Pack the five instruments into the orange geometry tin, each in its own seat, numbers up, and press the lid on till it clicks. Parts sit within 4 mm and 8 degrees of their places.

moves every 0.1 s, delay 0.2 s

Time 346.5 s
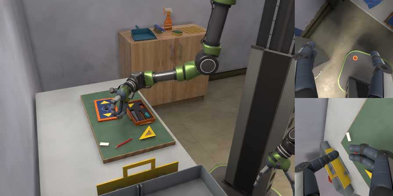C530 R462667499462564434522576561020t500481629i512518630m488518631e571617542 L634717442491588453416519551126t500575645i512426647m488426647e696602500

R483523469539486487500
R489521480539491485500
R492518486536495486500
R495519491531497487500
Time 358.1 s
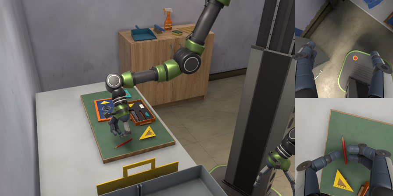C530 R470681482492599485434506575013t500485630i512514631m488514631e543609530 L634717442491588453416519551126t500575645i512426647m488426647e696602500

R501514499
hold
hold
hold
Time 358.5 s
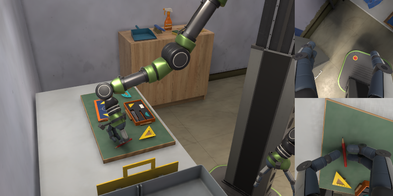C530 R470688481503600496432505573013t500485630i512514631m488514631e532602524 L634717442491588453416519551126t500575645i512426647m488426647e696602500

hold
R502506501
R502511501500500499500
R502514501
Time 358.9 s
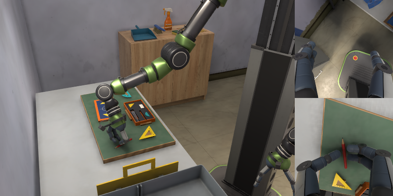C530 R470689481503600496432505574013t500485630i512514631m488514631e532602524 L634717442491588453416519551126t500575645i512426647m488426647e696602500

R501511501
R502507501
hold
hold
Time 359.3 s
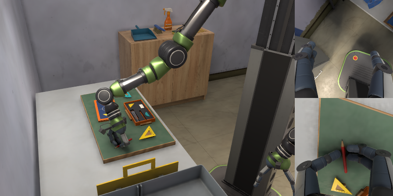C530 R470693481504600496432506573013t500485630i512514631m488514631e529600523 L634717442491588453416519551126t500575645i512426647m488426647e696602500

Rt500504500i500496500m500496500
Rt500505500i500495500m500495500
Rt500505500i500495500m500495500
Rt500505500i500495500m500495500
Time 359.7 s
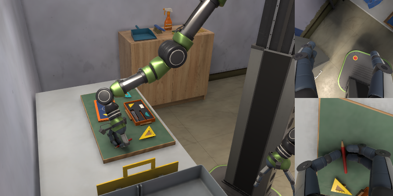C530 R470693481504600496432505573010t500486630i512513631m488513631e528600523 L634717442491588453416519551126t500575645i512426647m488426647e696602500

Rt500505500i500495500m500495500
Rt500501500i500495500m500495500
Rt500502498i500499498m500499498
Rt500504497i500499498m500499498
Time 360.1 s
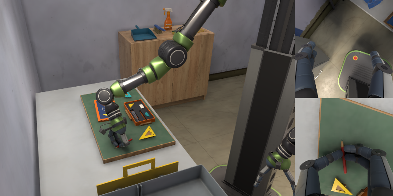C530 R470693481504600496432506573002t500489630i512508631m488508631e528600523 L634717442491588453416519551126t500575645i512426647m488426647e696602500

hold
Ri500498499m500498499
hold
hold
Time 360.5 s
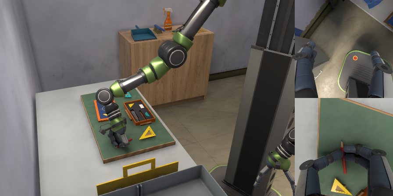C530 R470694481504600496432505574001t500490629i512508630m488507630e528600523 L634717442491588453416519551126t500575645i512426647m488426647e696602500

R501490501
R501479502498501501500
R502467505492503503500
R505460509484506506500
R508461514473510511500
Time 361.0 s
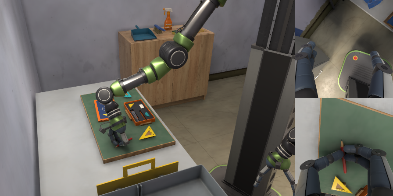C530 R470691481504600496433506574000t500491628i512508630m488508631e530601523 L634717442491588453416519551126t500575645i512426647m488426647e696602500

R510465519464513514500
R512470523459516514500
R512473527458520512500
R514475534462525505500
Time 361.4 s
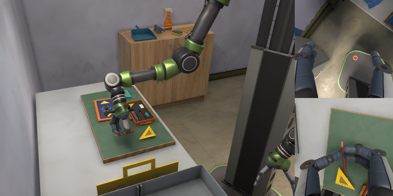C530 R472678484492595470439519577000t500491628i512508630m488508631e548612534 L634717442491588453416519551126t500575645i512426647m488426647e696602500

R516476541467530498500
R518479543475531491500
R518484542483530486500
R516489537489526485500
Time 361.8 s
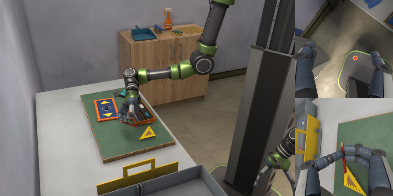C530 R476669494471572437457550576000t500491628i512508630m488508631e568617542 L634717442491588453416519551126t500575645i512426647m488426647e696602500

R513494531492521486500
R510497523494516489500
R507499517496512492500
R504499510
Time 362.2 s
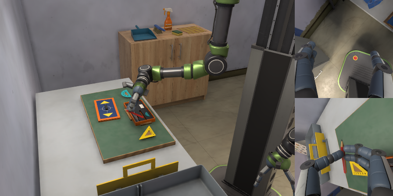C530 R481665508462567436491566574000t500491628i512508630m488508631e583618541 L634717442491588453416519551126t500575645i512426647m488426647e696602500

R502499504499504498500
R501500501t500502500i500497498m500497498
R500500500
hold
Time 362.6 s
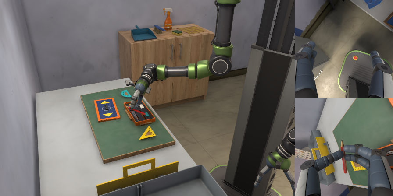C530 R482664512460567438504569572000t500491628i512508630m488508631e587618540 L634717442491588453416519551126t500575645i512426647m488426647e696602500

hold
R500498500 L500498500
R500492500e500493500 L500492500e502493498
R501483500e500484500 L501483500e502484499
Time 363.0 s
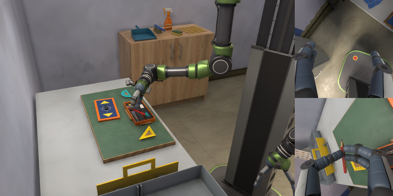C530 R482664512460567438505569572000t500491629i512508630m488508631e587618540 L634717442491588453416519551126t500575645i512426647m488426647e696602500

R501473500e500476500 L501475500e501476500
R501467500e501473500 L501468500e502471502
R500468500e501473500 L500469500e502471501
R500471500e500473500 L500471500e501473500
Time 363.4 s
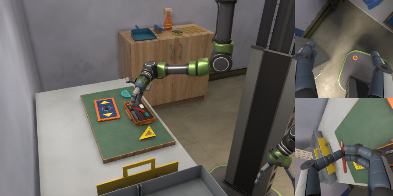C530 R482659512460567438505569572000t500491629i512508630m488508631e587613540 L634712442491588453416519551126t500575645i512426647m488426647e697597500

R500474499e500474500 L500474500e500474499
R500474499e500474500 L500474499e500474500
R500478500e499474500 L500478499e498476498
R501485500e498478500 L500485500e497481497
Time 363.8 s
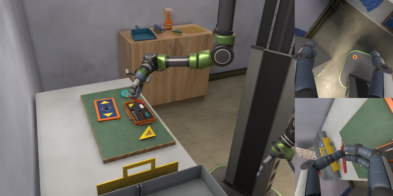C530 R482649512460567438505569572000t500491629i512508630m488508631e587604540 L634702442491588453416519551126t500575645i512426647m488426647e697587501

hold
hold
R500499500
hold
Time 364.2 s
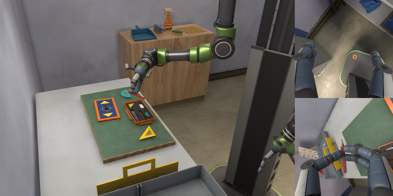C530 R483643512460567438505569572000t500491629i512508630m488508631e587596540 L634696442491588453416519551126t500575645i512426647m488426647e696581500

hold
R501499501499501500500
R504500508497505496500
R507501518495511491500
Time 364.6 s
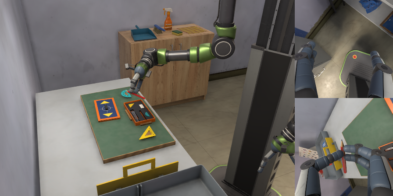C530 R482643512460567438505569572000t500491629i512508630m488508631e587596540 L634696442491588453416519551126t500575645i512426647m488426647e696580500

R512506531493520487500
R517512540491528484500
R520522547489534482500
R521533549487536482500
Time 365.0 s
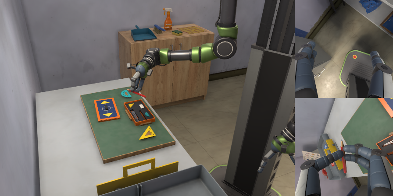C530 R484644517458568439519572567000t500491629i512508630m488508631e590596539 L634696442491588453416519551126t500575645i512426647m488426647e697580500

R519546546488534484500
R516556540491530485500
R511558528503524482500
R507554517516517476500
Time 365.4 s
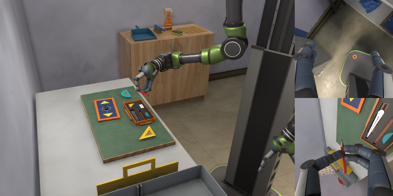C530 R491654534450569447556572541000t500491629i512508630m488508631e598594532 L634696442491588453416519551126t500575645i512426647m488426647e697580500

R504542507526511473500
R501530503530507473500
R499520501528505477500
R496515501524504481500
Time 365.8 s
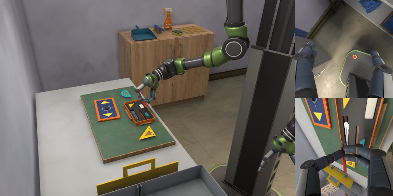C530 R494673542460585467580550532000t500491629i512508630m488508631e599594533 L634696442491588453416519551126t500575645i512426647m488426647e697580500

R497514500519503485500
R497514500515502488500
R498514500511501491500
R500514500508501494500
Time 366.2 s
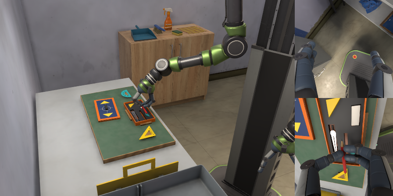C530 R494680542482598496590518539000t500491629i512508630m488508631e598595539 L634696442491588453416519551126t500575645i512426647m488426647e697580500

R500510500
R501505500502500498500
Rt500501500m500496497
hold
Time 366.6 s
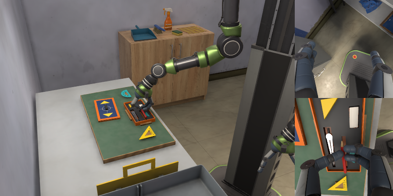C530 R494685543490599507592506539000t500491629i512508630m488508631e594596541 L634696442491588453416519551126t500575645i512426647m488426647e697580500

hold
R501503500
R501506500499501499500
R501508500
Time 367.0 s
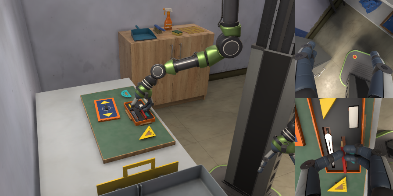C530 R494685543491599508592505539000t500490629i512508630m488508630e594596541 L634696442491588453416519551126t500575645i512426647m488426647e697580500

R500508500
R500507500
R501505500
R501503499
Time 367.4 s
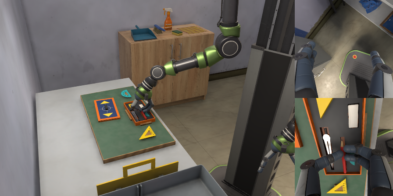C530 R494688543492599507592505538000t500490629i512508630m488508630e592596541 L634696442491588453416519551126t500575645i512426647m488426647e697580500

hold
hold
hold
R501500499
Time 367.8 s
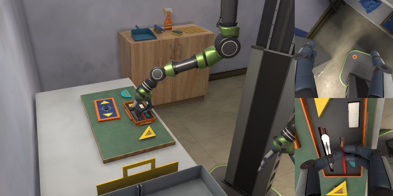C530 R494689542492599507592505538000t500490629i512508630m488508630e592596541 L634696442491588453416519551126t500575645i512426647m488426647e697580500

R501500499500499500500m500497498
Rt500501500i500499500m500499500
Rt500499500i500501500m500501500
Rt500498500i500502500m500502500
Rt500497500i500503500m500503500
hold
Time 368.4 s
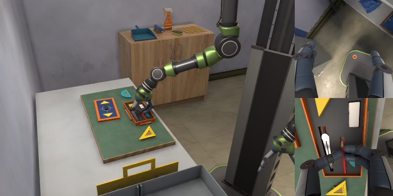C530 R494689542492599507592505539001t500490630i512508631m488508631e592596541 L634696442491588453416519551126t500575645i512426647m488426647e697580500

R500498500t500499500
R500489500499500501500
R501479499497499503500t500497500i500503500m500506501
R502474499492496508500
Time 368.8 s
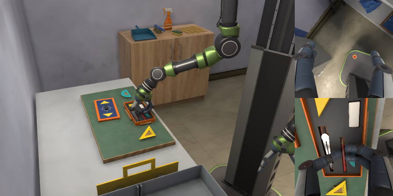C530 R494689542492599507592505539006t500487630i512511631m488509630e592596541 L634696442491588453416519551126t500575645i512426647m488426647e697580500

R503474498486494513500i500503500m500503500
R504476497481490518500
R502477496478488522500
R501476493477483527500
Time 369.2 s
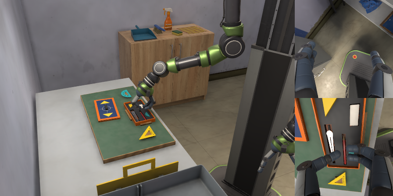C530 R495682542485599498590514541013t500485630i512513631m488514631e597595539 L634696442491588453416519551126t500575645i512426647m488426647e697580500

R501475490478478531500
R501474484484471532500
R501475480493465532500
R502479474503461529500
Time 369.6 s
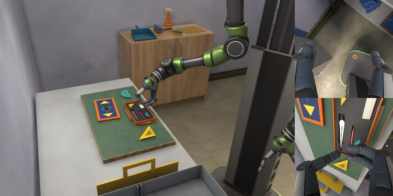C530 R496674539462587468572549548013t500484630i512514631m488514631e599594533 L634696442491588453416519551126t500575645i512426647m488426647e697580500

R503484471510459526500
R503489469515458524500
R504494468518458524500
R503499469518459524500
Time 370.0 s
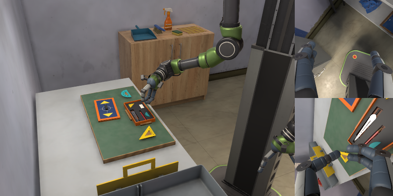C530 R496666530452571448525568569013t500484630i512514631m488514631e592596535 L634696442491588453416519551126t500575645i512426647m488426647e697580500

R503502469518459524500
R503507469517459524500
R503510469518459523500
R503515469521459518500
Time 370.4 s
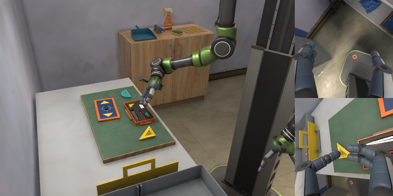C530 R497665519459570441470550581013t500484630i512514631m488514631e587596539 L634696442491588453416519551126t500575645i512426647m488426647e697580500

R502518471526460511500
R501522475531464500500
R500523479534470491500
R498523484535477485500
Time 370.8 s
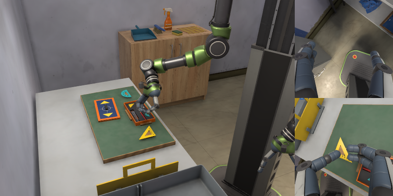C530 R498670509472577442425520563013t500484630i512514631m488514631e579597542 L634696442491588453416519551126t500575645i512426647m488426647e697580500

R498522488533483483500
R498521492528489484500
R499521494523493486500
R500519497515496491500
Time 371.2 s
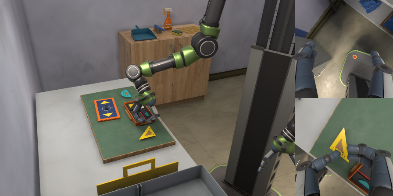C530 R499679503498596472410510542013t500484630i512514631m488514631e563595539 L634696442491588453416519551126t500575645i512426647m488426647e697580500

R501516499508498495500
R501511500503499498500
hold
hold
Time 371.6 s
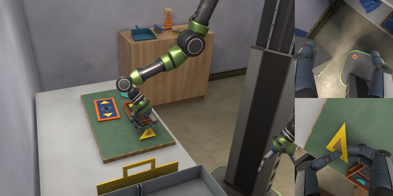C530 R498686502512599494409513539013t500484630i512514631m488514631e548591533 L634696442491588453416519551126t500575645i512426647m488426647e697580500

hold
R501499500
hold
R501502500
R501508501
R501512501
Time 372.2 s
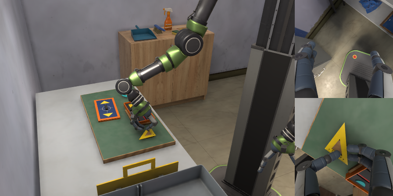C530 R498687502513599495409514539013t500484630i512514631m488514631e547590532 L634696442491588453416519551126t500575645i512426647m488426647e697580500

R501512501
R501509500
hold
hold
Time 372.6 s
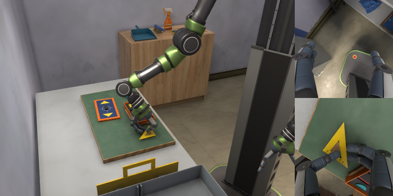C530 R499690502513599494409514539013t500484630i512514631m488514631e544589531 L634696442491588453416519551126t500575645i512426647m488426647e697580500

hold
Rt500505500i500495500m500495500
hold
Rt500505500i500495500m500495500
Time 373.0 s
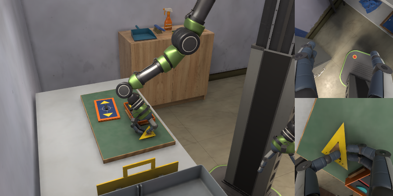C530 R499692502513599494409514539013t500485629i512514631m488514631e543588531 L634696442491588453416519551126t500575645i512426647m488426647e697580500

Rt500505500i500495500m500495500
Rt500501499i500499499m500499499
Rt500503498i500498498m500498498
hold
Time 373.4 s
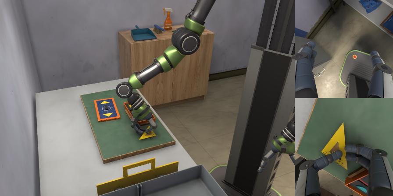C530 R499691502513599494409514539005t500488630i512510632m488510632e543588531 L634696442491588453416519551126t500575645i512426647m488426647e697580500

Rt500504498i500497498m500497498
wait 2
R500490501
R500479502500499501500
R501471503500496509500
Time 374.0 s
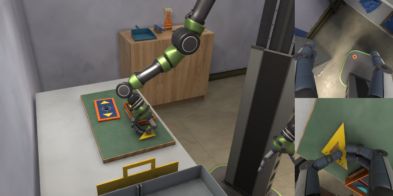C530 R499692502513599494409514539005t500489629i512510631m488510631e543588531 L634696442491588453416519551126t500575645i512426647m488426647e697580500

R502468505500493518500
R504469508501489529500
R504471510502485538500
R503474514506481543500
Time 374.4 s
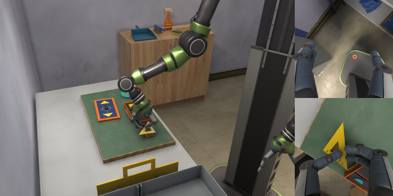C530 R498684503504600495407506535004t500488630i512510630m488510630e555593534 L634696442491588453416519551126t500575645i512426647m488426647e697580500

R501476516510478544500
R499477519517474540500
R497479522524471534500
R494482524531469525500
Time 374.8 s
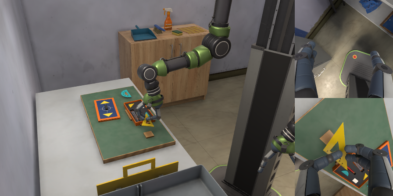C530 R498675508460591497409460515004t500488630i512510630m488510630e582597542 L634696442491588453416519551126t500575645i512426647m488426647e697580500

R493485526535469516500t500504497i500498500m500498500
R492487528538469508500
R491489529540470502500
R491492530542470498500
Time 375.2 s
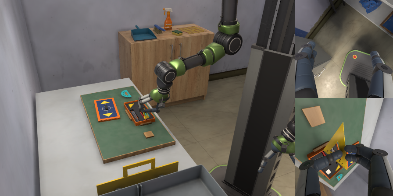C530 R496668516432573503430436468004t500488630i512510630m488510630e594595549 L634696442491588453416519551126t500575645i512426647m488426647e697580500

R491494530542470496500
R491497530542470494500
R492498530541470492500
R492501530541471491500
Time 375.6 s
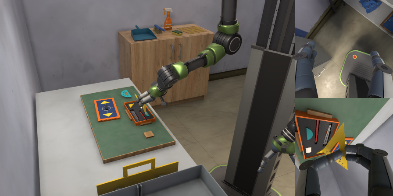C530 R492665526429570511452464420005t500489629i512510631m488510631e594595550 L634696442491588453416519551126t500575645i512426647m488426647e697580500

R492502530541471490500
R491504530540470489500
R491506530540470488500
R491508530538469485500
